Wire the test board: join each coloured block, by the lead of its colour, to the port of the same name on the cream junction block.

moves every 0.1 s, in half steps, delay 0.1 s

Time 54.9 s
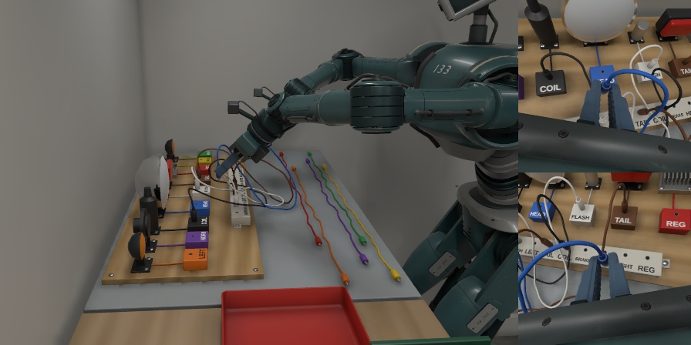C518 R496603596436571471459500591011e575550673 L481596541432571519527500596012e554545465

R477550489
R485544490
R491532493
R495522495
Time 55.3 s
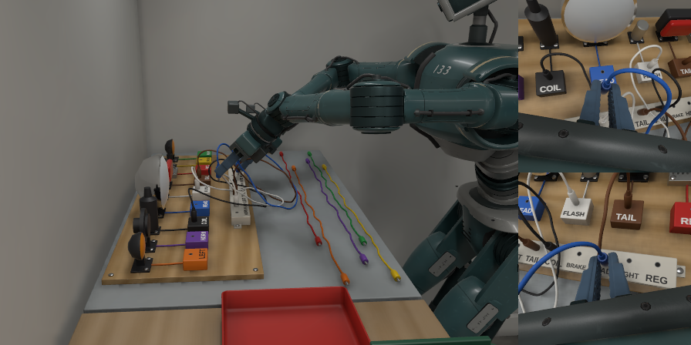C518 R491613593436571471459500591011e570555669 L481596541432571519527500596012e554545465

R496510500
hold
hold
hold
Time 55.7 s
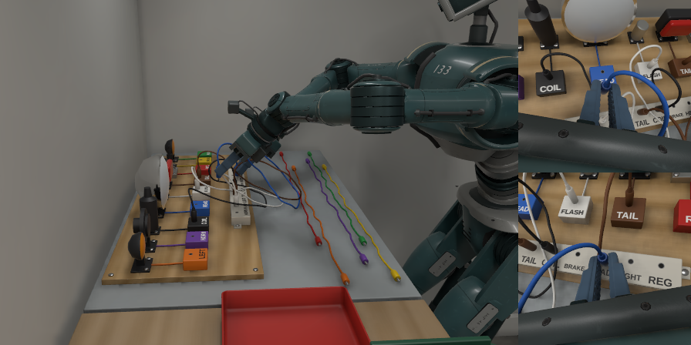C518 R491615593436571471459500591011e570557668 L481596541432570519527500596012e554545465

R500500496 L477500507e492492519
R499498490 L454504513
R500498480 L448512514
R501498478 L450526512
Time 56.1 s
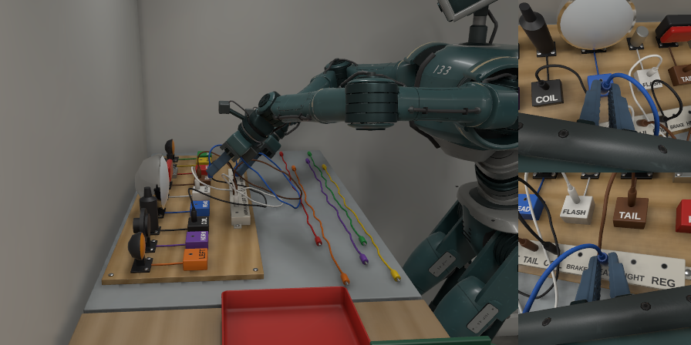C518 R491614592436571471459500591011e569557667 L475597543432571519527500596012e552544469

R502498484 L462540512
R498498496 L475548509
R493496505 L487546505
R488494513 L494538501
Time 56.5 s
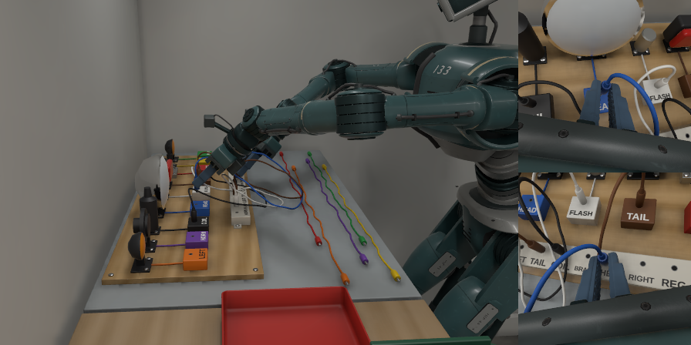C518 R491614589436571471459500591011e567558666 L467606545432571519527500596012e549550476

R491498511 L498530500
R495504505 L500522500
R498508502 L502516500
R498510502 L500514498
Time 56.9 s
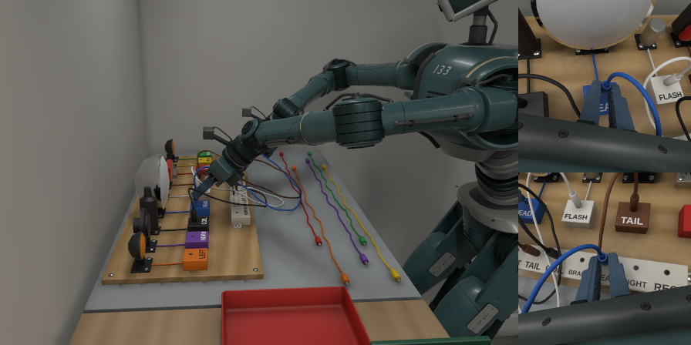C518 R489614591436571471459500591011e568557666 L467612545432571519527500596012e549554477

R500514500e497500496 L500516500500500498500
R500520498502500498500 L500520500
R500524498502500496500 L500526500498500496500
R500530500501500494500 L500532500499500494500
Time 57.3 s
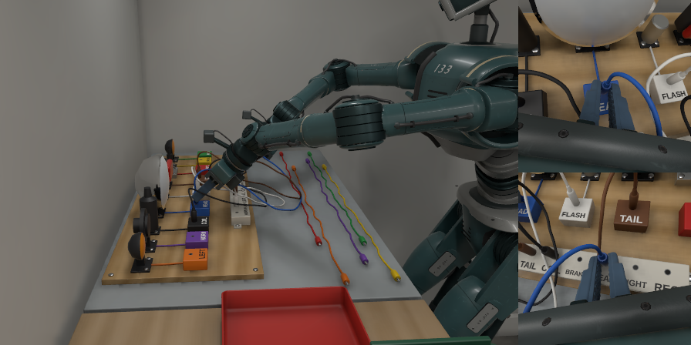C518 R489616591435571472459499591011e567557665 L467613545431570519527500596012e549555478

R500534500 L500536500
R500536500503500494500 L500538500499500494500
L500540500
hold
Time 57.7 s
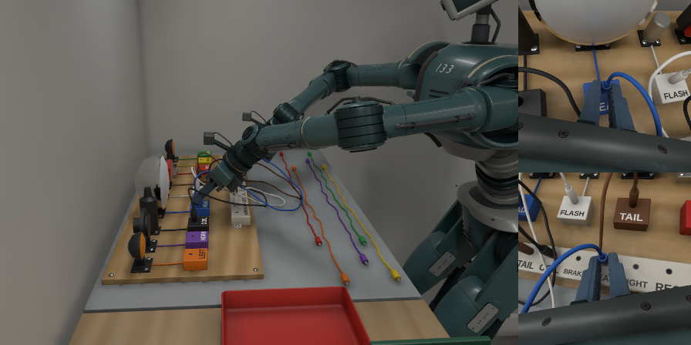C518 R489617591435570472459499591011e567559665 L467614545431570519527500596012e549557479

hold
R500524500501500494500 L500526500499500494500
R500510500500500496500 L500512500498500496500e500490500
R500504500 L500504500e500488500
R500498500500500498500 L500498500500500498500
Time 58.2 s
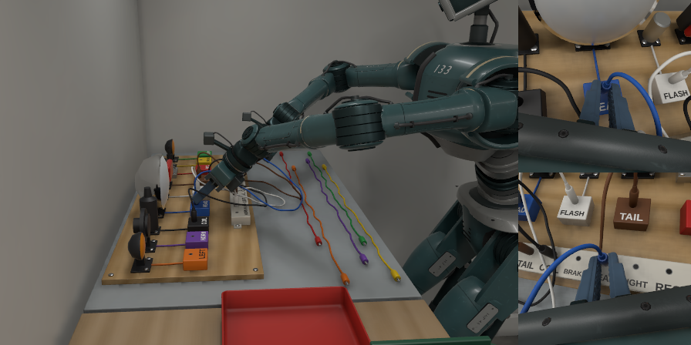C518 R489617591435571471459500591011e567559665 L467614545432571519527500596012e549556478

hold
R500496500
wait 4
L500496500
hold
hold
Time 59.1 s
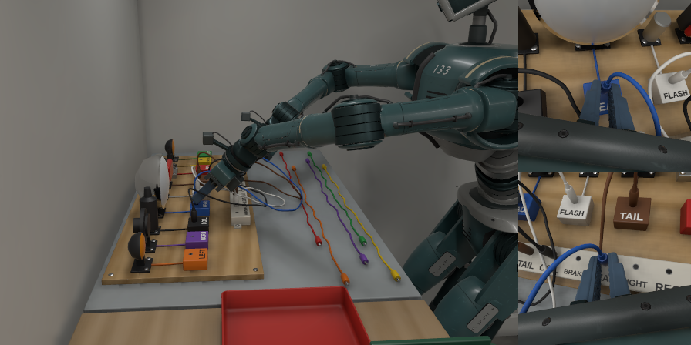C518 R489617591436571471459500591011e567558665 L467614545432571519527500596012e549555478

R500496500500500502510 L502496500500500502510
hold
hold
hold
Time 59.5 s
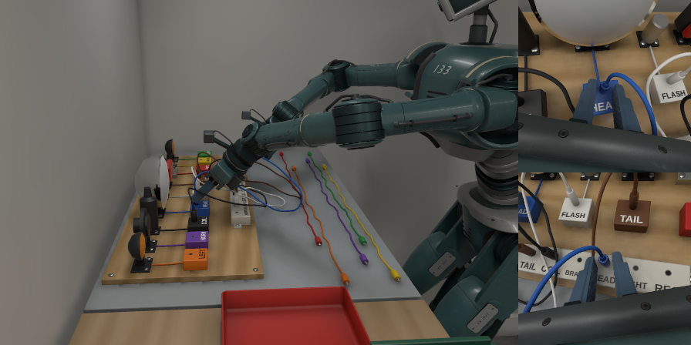C518 R488616591435571471459500591021e567558666 L467613545432570519527500596022e549555478

R506494503 L504494498
R513474508 L513474495
R522454521502498498500 L527450491496502498500
R532438538509494493500e528450534 L544436483491508491500
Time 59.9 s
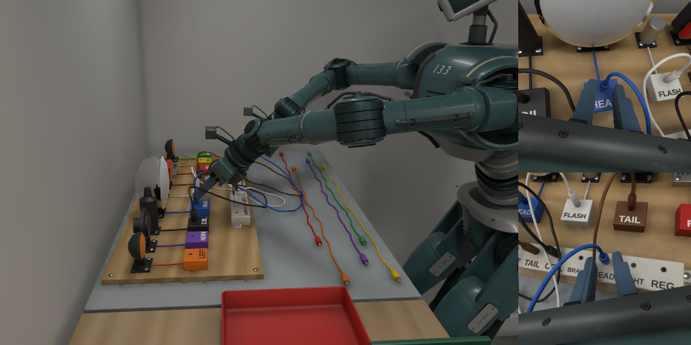C518 R490612592436571471459500591021e568557667 L469610544432571519527500596022e549553476

R538436553520486488500 L557434479482514484500
R539446563532478482500 L563444475471520476500
R538458571539474477500 L565460476465526472500
R537468575541474475500 L566470474463528469500
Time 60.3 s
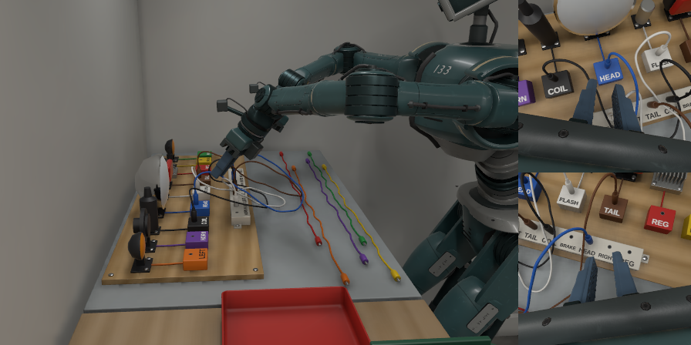C518 R498599605446581478447488584021e575546674 L482596540444582514540512591022e552542470

R539476575542474473500 L566476472464528467500
R539482579542474473500 L568482474464526467500e505460511
R536486585541474475500 L570488474463526469500
R536492587541474475500 L572492472463528469500
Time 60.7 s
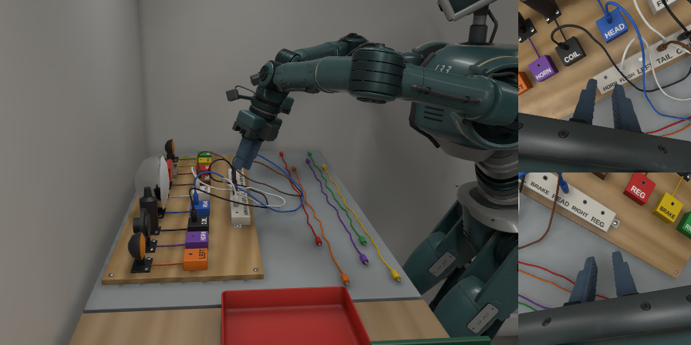C518 R507594622466594497428476566021e579539676 L497591534466594499561523576022e553532470

R534498587541474475500 L570498470463528469500
R532502584541474475500e510484503 L568502472463526469500
R532506584541474475497 L568508472461526469497
R530508582541474475497 L566510474463528469497
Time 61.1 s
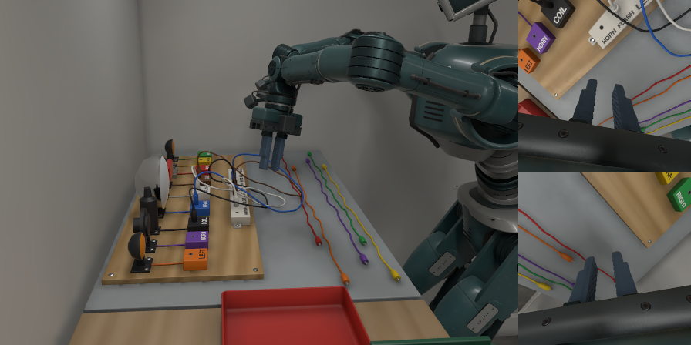C518 R514593641482596521413474541021e582536677 L512591527485596477580525554022e554528473

R529514578541474475500 L561514475463526469500
R528518572539474477500 L555518477463526469500
R524520565539474477500 L551522480463526469500e491494543
R523524561541474477500 L549524482463526469500e491488553
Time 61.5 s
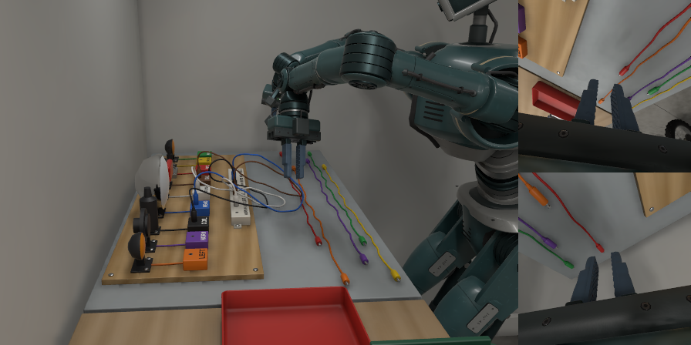C518 R521596658492588547403483515018e584536678 L525595522499588452594517529019e552527480

R520528553539476479500 L542526483467524472500e490500549
R515534544533480480500 L536534484473522477500e489514543
R510536533524484485500 L526538489480516483500e493508541
R508534521513492494500 L515534494489508491500e496504532
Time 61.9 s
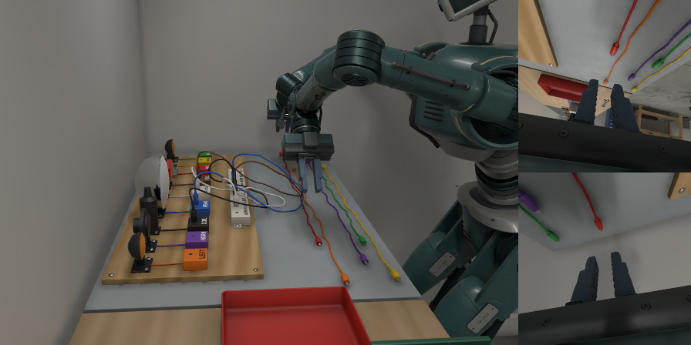C518 R525603669495573568400498495018e582537677 L534602518505573432600502509019e550527490

R505526511504498498500 L508524497e496508516
L504512498500500500500
R500502500
L500500502500500500500
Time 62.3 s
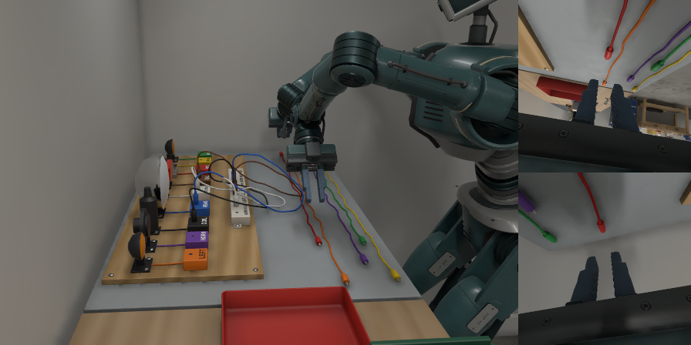C518 R525607671495571571400500493018e581539677 L536606517505571430600500507019e549528494

hold
L500500500
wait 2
L500502500
hold
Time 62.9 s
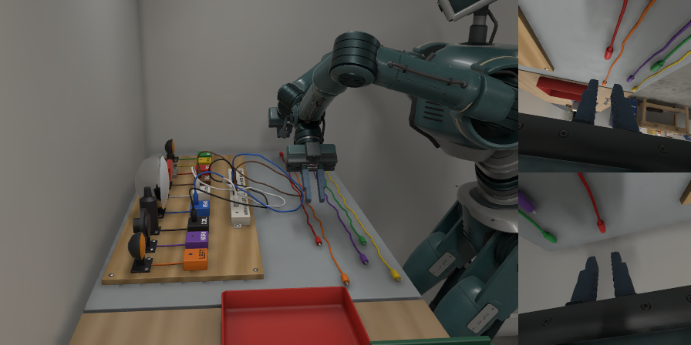C518 R526608671495571571400500493018e581539677 L536606517505571430600500507019e549529494

hold
hold
R498514514 L500514486
R496530530 L502530470
R498544536 L502544464
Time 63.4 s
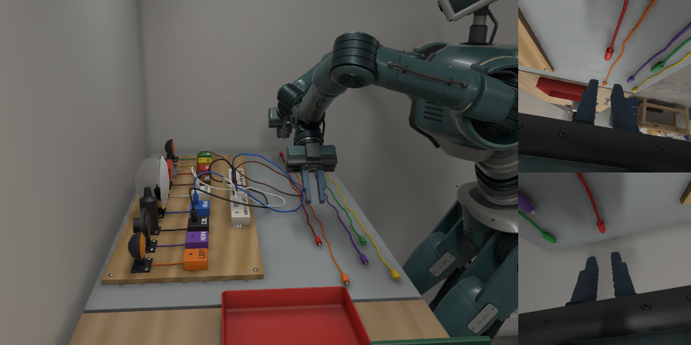C518 R525609672495571570400500493018e582540677 L535607516505571430600500507019e549529494

R498552536e507532509 L502552466
R498552530 L503552474
R499548522 L502546480
R499538512e500528502 L501538488
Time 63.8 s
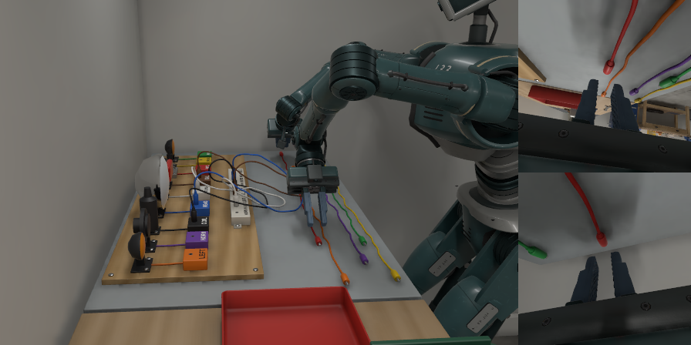C518 R525619680495571570400500493018e583545679 L536618509505571430600500507019e548535490

R499530506 L499530494
R500520504 L500520498
R498512500 L500514500
L500508500
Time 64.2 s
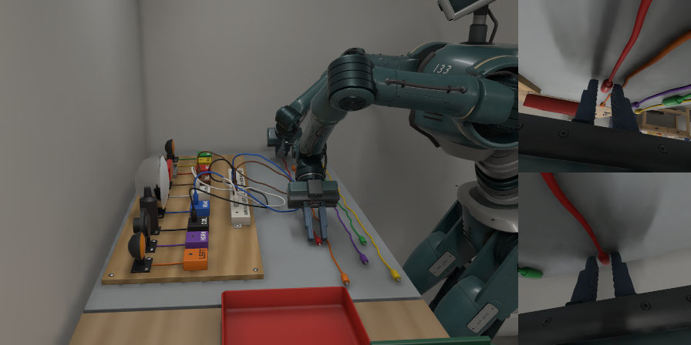C518 R525626682495571571400500493018e582550679 L536625507505571429600500507019e547539490

hold
hold
R500504498 L500504500
R500502498500498500481 L502504500502500500481
hold
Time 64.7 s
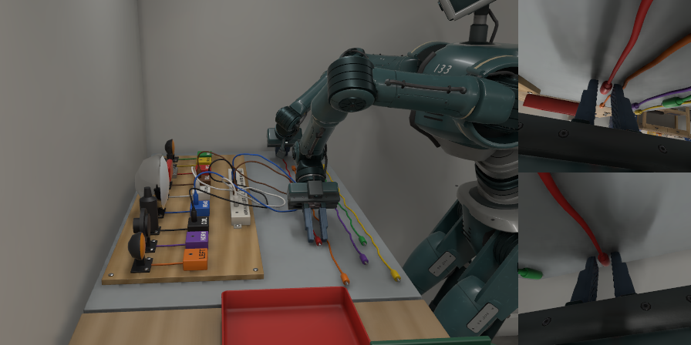C518 R525626682495570571400500493018e582550679 L536625507505570429600500507019e547539490

R498502498498500500500 L500502500
hold
R498498498 L498500500
R499480494 L498482504
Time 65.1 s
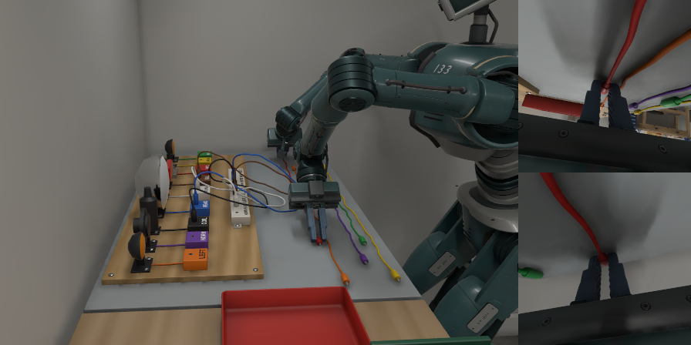C518 R525626682495570571400500493011e582550679 L537625507505571429600500508011e547539490

R495456489496502502500 L495458511502500500500
R489434478487508506500 L492436531509496505500
R482422466478514513500 L488426551519490510500
R475428457468520518500 L480428566530484518500
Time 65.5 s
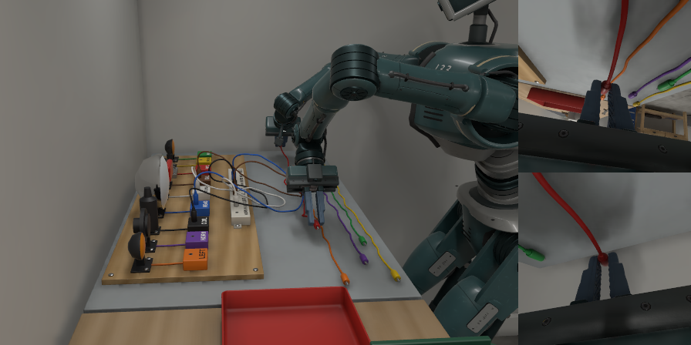C518 R523615678495575566400496497011e584547680 L535614512504575434600503510011e548534489

R469440454459526521500 L474438577540480523500
R464450451455526523500 L471448589543478523500e513468492
R460458447455526525500 L470456597545478524500e510474501
R456466444455528525500 L467464605545478526500
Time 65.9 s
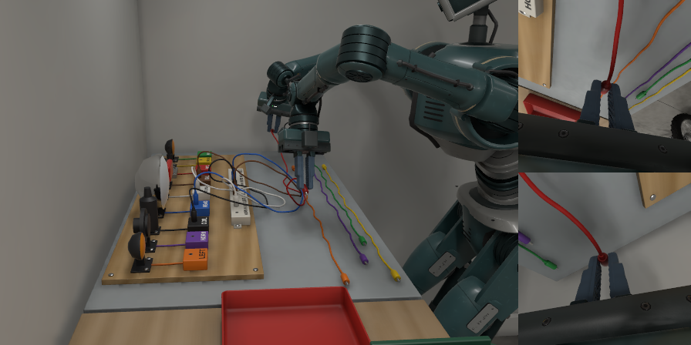C518 R516602667491591541404482519011e586543681 L530601531499591459595514527011e551525486

R451470442455528525500 L463470608545478526500
R449478439457526525500 L462478610543480525500
R447482439457526525500e493496495 L462482612543480525500
R447486439455526525500 L458488614545478526500
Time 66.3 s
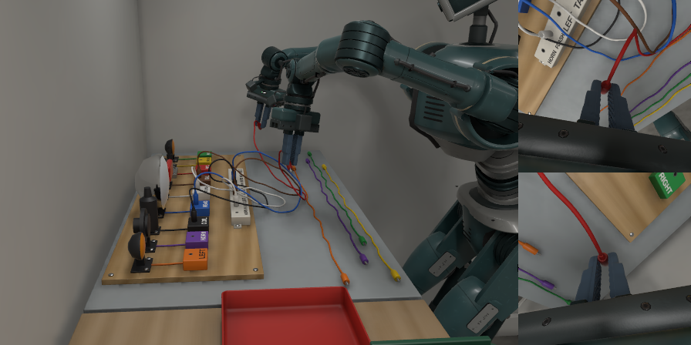C518 R505596654479597511415476547011e585543680 L522595555484598490586519548011e551523490

R447490439455526525500 L458492612545478526500
R446498443455526525500 L459496608545480526500
R446498447457526525500 L457500604545480526500
R448502449457526525500 L458506594545478526500
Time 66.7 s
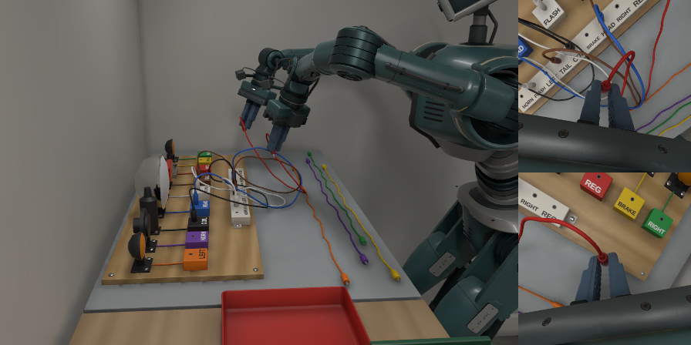C518 R493594641461591485431482570011e584544679 L513592579465592519573514567011e550526497

R451506454457526525500 L459508586543480525500e494522535
R452508460461522521500 L461512576538482523500e495524540
R454510464468518518500 L462514564530486518500e495530540
R457514473480512512500 L464516544519492510500
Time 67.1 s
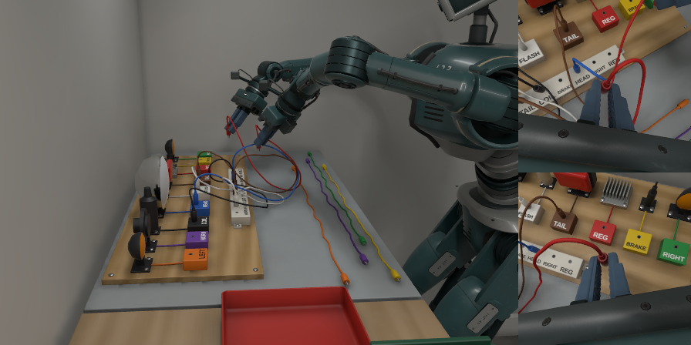C518 R482595631442575468448496585011e583549679 L504594597446575538561503579011e548531505

R466514482 L471518525507496505500
R483510492 L483512510
R494504497500500500500
hold
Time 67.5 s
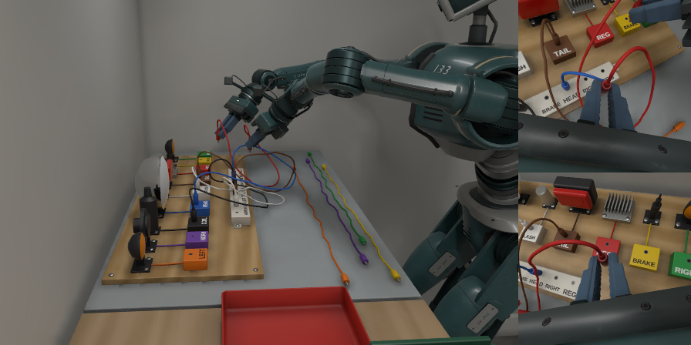C518 R475598627438571466451500587011e578552676 L498596603443571541558500581011e548536510

hold
hold
hold
hold
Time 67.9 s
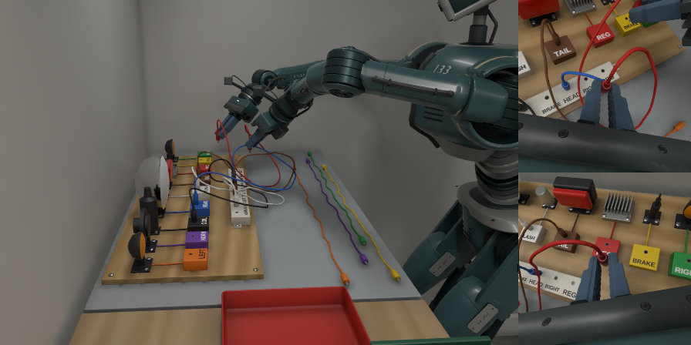C518 R475598627438571466451500587011e578552676 L498596602443571541558500581011e548536510

hold
hold
hold
R481500490 L480500514
R460502479 L460502527
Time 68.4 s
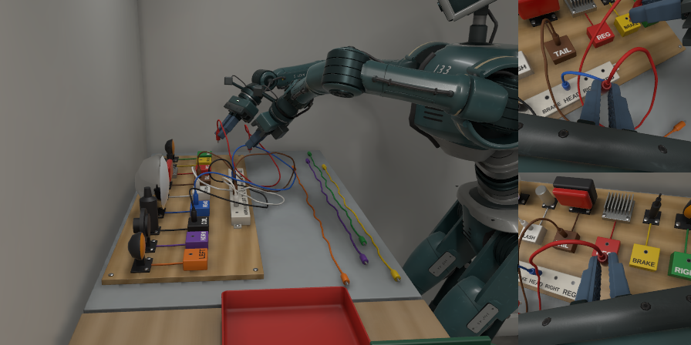C518 R475598627438571466451500587011e578552676 L498596603443571541558500581011e548536510

R451514474 L454514531
R453526476 L458526529
R464538480 L467540524
R477548487 L478550517
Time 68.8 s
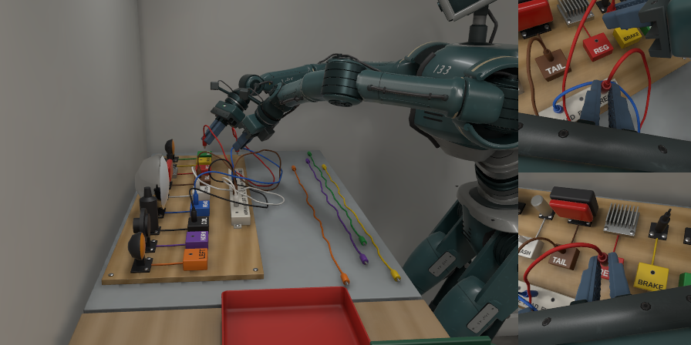C518 R465602622439571465451500587011e570554668 L488600609443571541558500581011e549543519

R487548494 L489546509
R494540497 L496536503
R498530500 L498528500
R500522500 L500524500
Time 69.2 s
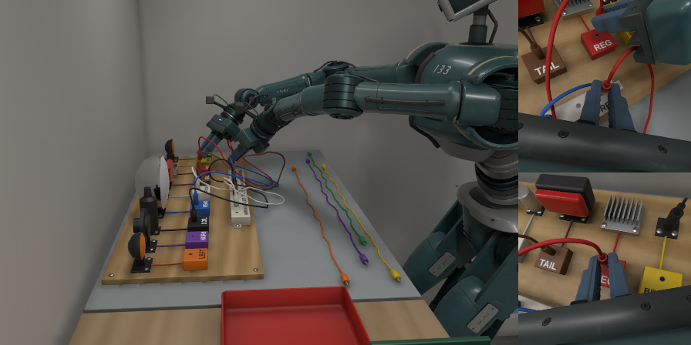C518 R462612621438571466451500587011e566559664 L486610611443571541558500581011e550550524

R500516500 L500516502
R500512500 L502514500
R500514500 L500514498
R500518500500500498500 L500520498498500498500
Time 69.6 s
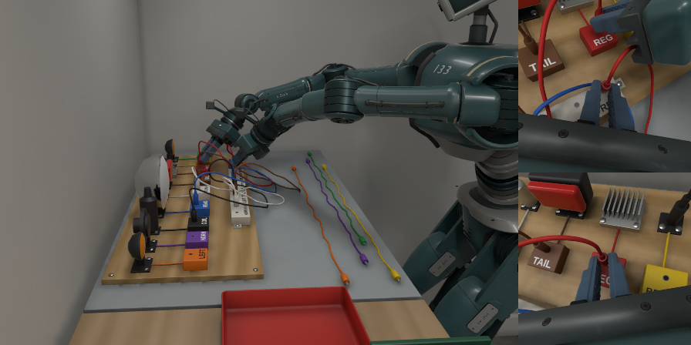C518 R462615621438571466451500587011e566561664 L486613611442570542559500581011e550553525

R500524500502500496500 L500526498
R500530500 L500532498497500496500
R500536500503500494500 L500538498495500493500
R500542500 L500544498
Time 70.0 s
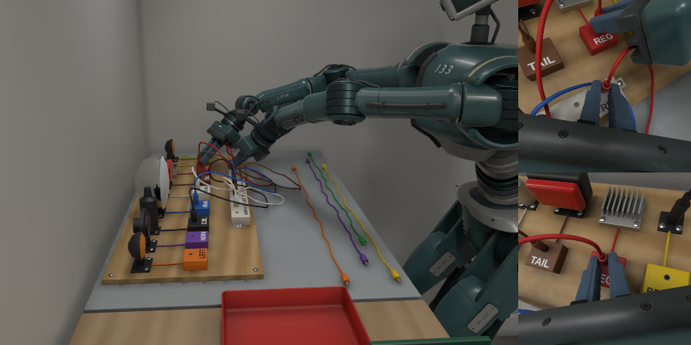C518 R462616620437570466451499587011e566562663 L486614611442570542559500581011e550554525

R500542500
L500538498
hold
hold
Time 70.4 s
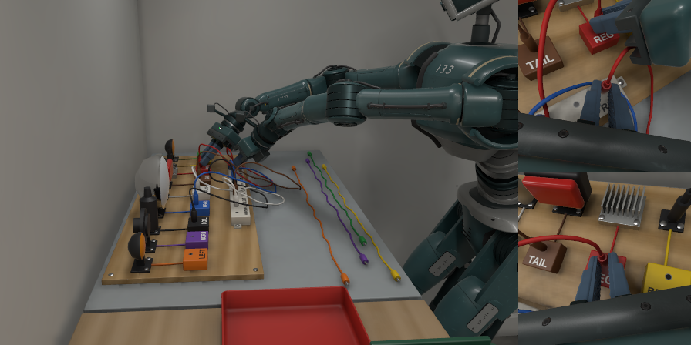C518 R462617620437570466452499588011e566562663 L486615611442570542559500581011e550555526

hold
hold
R500522500501498494500 L500524498497500494500
R500510500500498496500 L500512498498500496500
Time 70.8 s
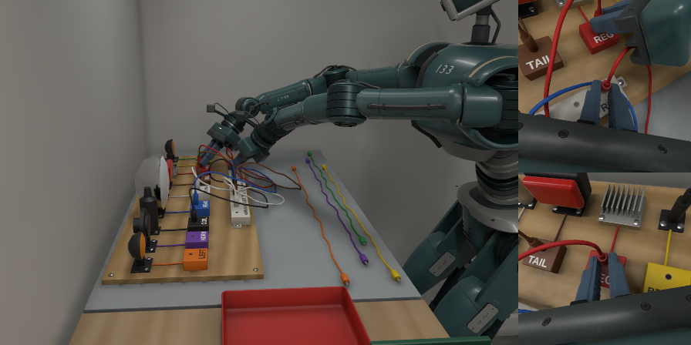C518 R462617620437570466452499588011e566563663 L486615611442570542559500581011e550555526

R500502500 L500504498
R500498500500500498500 L500498498498498498500
R500496500
hold
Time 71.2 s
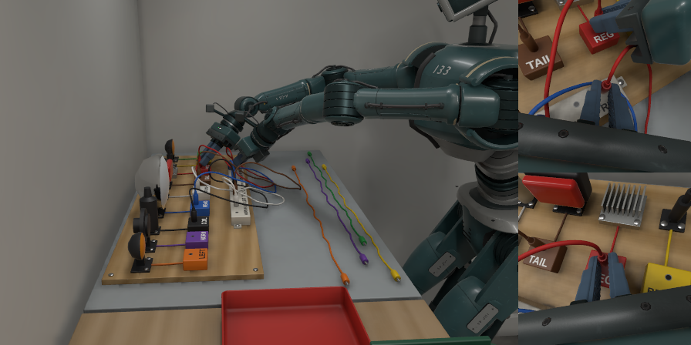C518 R462617620439571466451500587011e566562663 L486615612442571541559500581011e550554525

hold
R502496500500500502510 L500498498500500500510
hold
hold
hold
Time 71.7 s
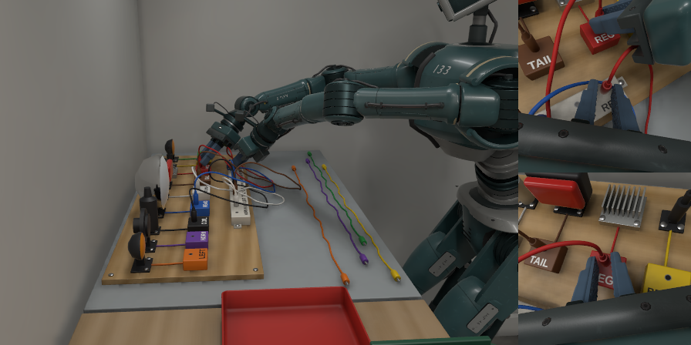C518 R462616620438571466451499587021e566562663 L486614611442571541559500581021e550554525

R504494502 L504490497
R511474505e510482515 L512470487e491464479
R527452509502498498500e517464526 L522452468498502498500
R545436514509494493500 L533442444493504495500
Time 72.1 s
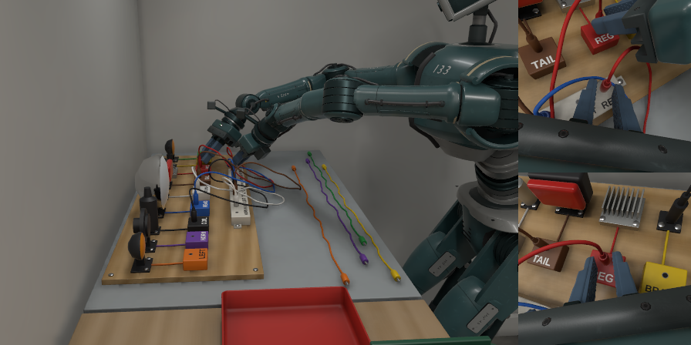C518 R464614621438571466451500587021e567560665 L487611610442571541558500581021e549550523

R557436513520488488500 L542440420483508490500
R565446512532480484500 L551446399470514482500
R567458514541476479500 L555456382462518477500
R567466512541476477500 L557466376459520477500
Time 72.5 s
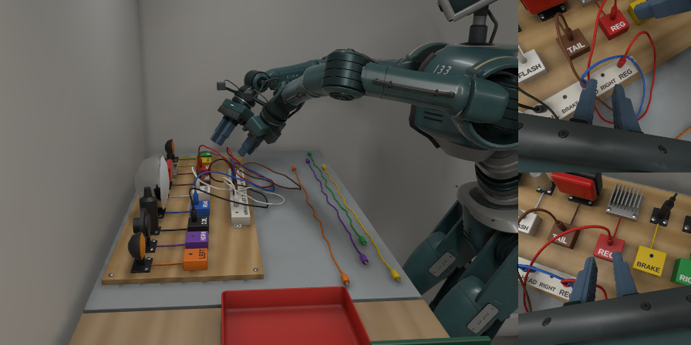C518 R475600624447580472443491582021e573550671 L496599593450580535563506577021e547536506

R569474510541476477500 L558474372459522477500
R571482509541474477500 L558480370461520475500
R571486509541474475500 L557486366460518477500e523466430
R571492509543476475500 L555492366460518477500e526470435
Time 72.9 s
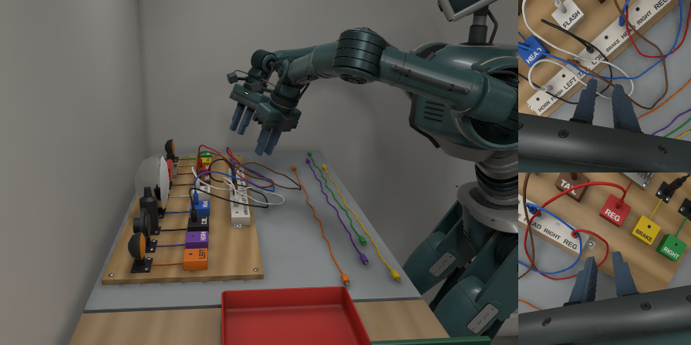C518 R491594626465593491427479564021e574542672 L509592565469594515576516563021e550526488

R574496507543476477500 L555496366462518477500e526478437
R574502507541474477500 L555500364462518477500e528484437
R570506504541474477497 L555504364460520477500e527490443
R566510504541476477500 L555508366460520477500e529492447
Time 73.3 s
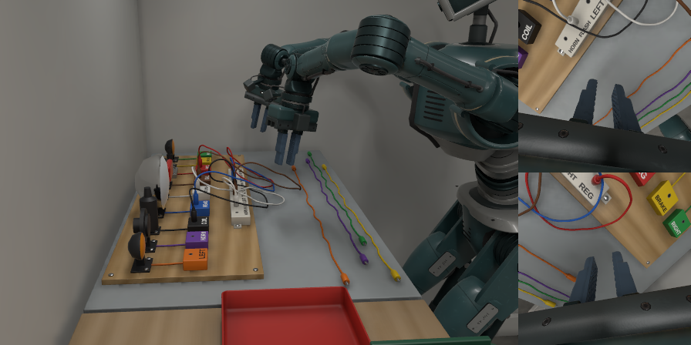C518 R507593628481597516412476542021e573536670 L521591535484598490586519547021e557520473

R564514504541476477500 L553512363459518477497e528494451
R562518506541476477500 L553516363457520475500e525498457
R556520505541476477500 L552522369455522472500e520500466
R550524502541476477500e469490460 L549528375453522472500
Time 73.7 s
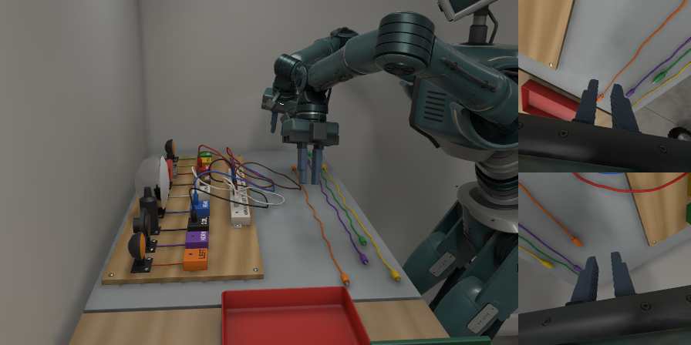C518 R521596629491590544403482517018e570534666 L532594506497593462595515529018e563519462

R542530501539476479500e468480452 L542532388455520474500
R536534502532480482500e469488454 L536536406462518479500
R528534501524488487500 L526538433474514485500
R518536500513494494500 L515536462485508492500
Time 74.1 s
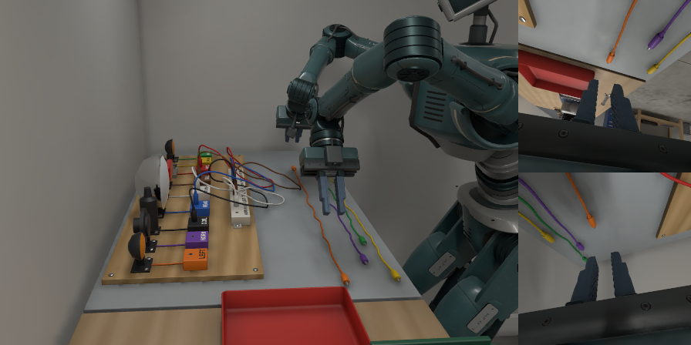C518 R531602630494574567400496496018e563531656 L542601481504576435599503511018e564521458

R508528501 L508526483
R504512500500498498500 L503512494498500498500
hold
L500500500
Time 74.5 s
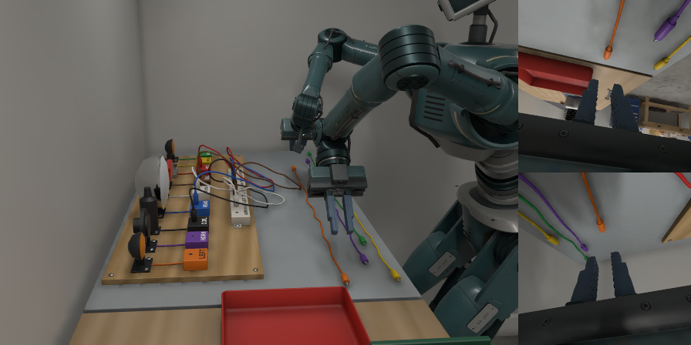C518 R534607630495570571400500492018e560534654 L544606476505571430600500507018e563524458

hold
R499508508 L501508492
R497522522 L500522480
R496536532500502500500 L502536470500502500500e507530477
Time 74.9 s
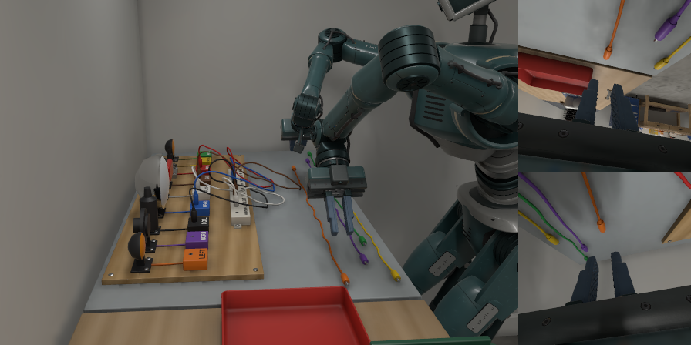C518 R534608631495570571400500492018e561534654 L544607475505571430600500507018e563525457

R496548536 L502548468e508546467
R496552532 L504552470e505550472
R497550524 L503550478e502548480
R498544516 L502542486e502540484
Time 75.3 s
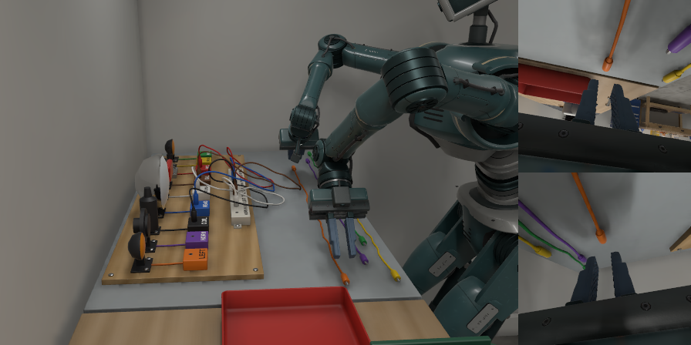C518 R533618638495571571400500493018e562539657 L544617468505571430600500507018e564533452

R499534508 L501534492
R500524504 L500526496
R500518502 L498516498e500516496
R500510500 L498508500e503514494
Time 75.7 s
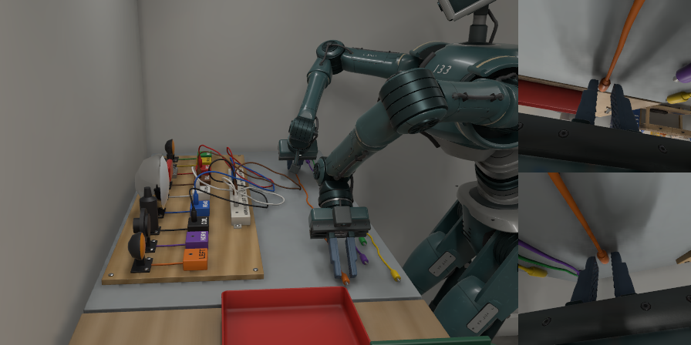C518 R533626640495570571400500493018e561543657 L545625466505571429600500507018e564540450

hold
hold
hold
R500504500 L500504500
R500502500498500500481 L500502500502500500482
